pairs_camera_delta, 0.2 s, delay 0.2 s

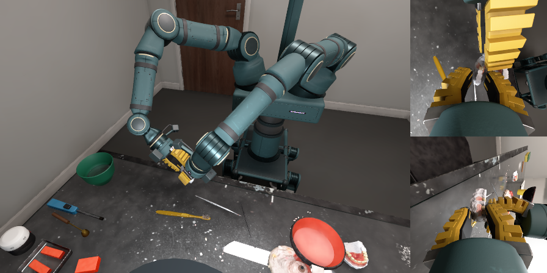R -76 95 697, 72 68 15, 57 -44 -70, 23. L -50 124 665, -35 48 80, 65 -49 58, 23. Camera 618, -2 -77 -64

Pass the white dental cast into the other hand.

R: position x=-1 y=+0 z=+0 rotation rx=+0.1 ry=+0.0 rz=+0.0 grip=-16 | L: position x=+30 y=-24 z=-42 grip=-2
